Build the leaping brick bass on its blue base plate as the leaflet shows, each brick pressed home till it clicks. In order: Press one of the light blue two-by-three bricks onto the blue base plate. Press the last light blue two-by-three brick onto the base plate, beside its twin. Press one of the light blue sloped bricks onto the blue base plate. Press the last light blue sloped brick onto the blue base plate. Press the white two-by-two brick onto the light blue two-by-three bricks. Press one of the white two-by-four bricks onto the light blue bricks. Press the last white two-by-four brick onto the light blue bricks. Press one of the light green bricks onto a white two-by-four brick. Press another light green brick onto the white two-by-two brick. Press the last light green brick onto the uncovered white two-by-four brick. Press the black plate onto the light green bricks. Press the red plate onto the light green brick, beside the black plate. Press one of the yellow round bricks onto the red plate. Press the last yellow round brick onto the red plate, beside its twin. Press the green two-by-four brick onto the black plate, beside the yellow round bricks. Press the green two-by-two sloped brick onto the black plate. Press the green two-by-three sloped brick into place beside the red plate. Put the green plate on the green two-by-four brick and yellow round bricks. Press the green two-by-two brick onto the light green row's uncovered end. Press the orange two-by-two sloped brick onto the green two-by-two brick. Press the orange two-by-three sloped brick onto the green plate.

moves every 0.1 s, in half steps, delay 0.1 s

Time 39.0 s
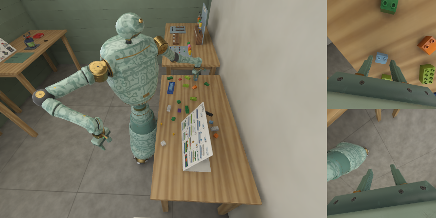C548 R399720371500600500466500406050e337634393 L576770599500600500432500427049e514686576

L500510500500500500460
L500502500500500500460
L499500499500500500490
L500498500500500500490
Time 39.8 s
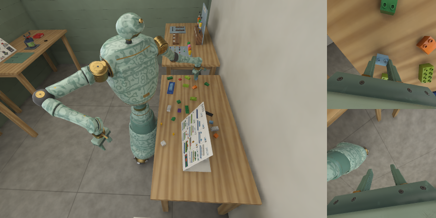C548 R399720371500600499466500406050e337634393 L576766599500600500431500428031e513686577

L421428490500540500500
L389450484499558501500e373492535
L369470480499566501500e364490522
L364482477499566501500e365484511
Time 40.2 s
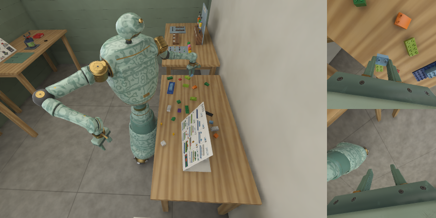C548 R399720371500600499466499406050e337634393 L562754598500600500415501448031e492684586

L363496475500562503500e367482498
L363506469500558503500e372482483
L366516464501552501500e376486466
L373526463500544500500e381506435
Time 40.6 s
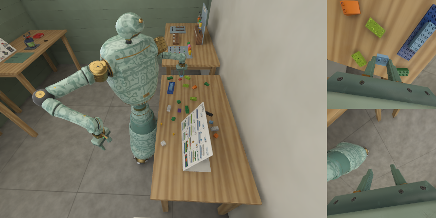C548 R399720371500600499466499406050e337634393 L531752592500600500400500494031e465681586

L390534467500534500500e402514426
L412538471500524500500
L449540481500514500500
L481536493
